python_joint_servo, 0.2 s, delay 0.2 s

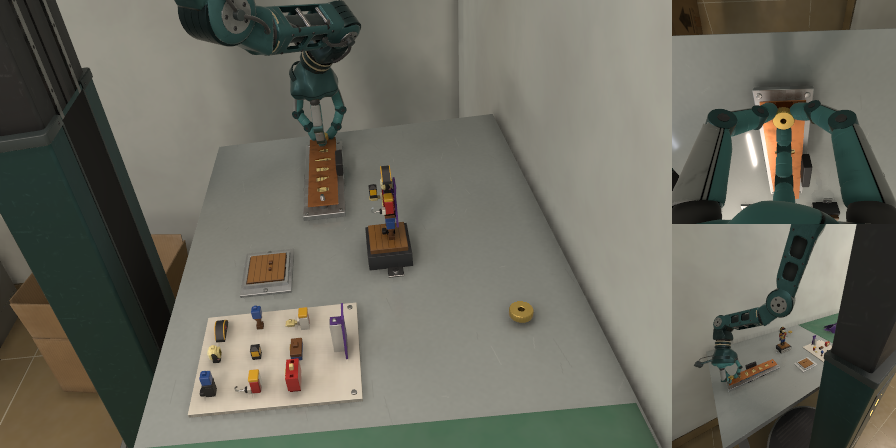R joints -43 12 63 39 -86 72, 280 279 41, 0 0 -100, 81 -58 0, 18, tips 0 -17 152, 14 8 151, -15 9 152. Torso joints 813. Base. Camera 288 -851 622, -1 81 -58, 99 -8 -12
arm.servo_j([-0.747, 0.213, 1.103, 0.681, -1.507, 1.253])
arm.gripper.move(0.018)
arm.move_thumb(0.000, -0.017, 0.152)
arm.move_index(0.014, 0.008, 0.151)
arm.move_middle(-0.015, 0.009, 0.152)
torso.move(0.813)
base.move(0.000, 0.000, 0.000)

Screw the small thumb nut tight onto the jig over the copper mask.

arm.servo_j([-0.796, 0.018, 1.356, 0.616, -0.953, 2.064])
arm.gripper.move(0.003)
arm.move_thumb(0.000, -0.001, 0.144)
arm.move_index(-0.004, -0.002, 0.140)
arm.move_middle(0.004, -0.003, 0.140)
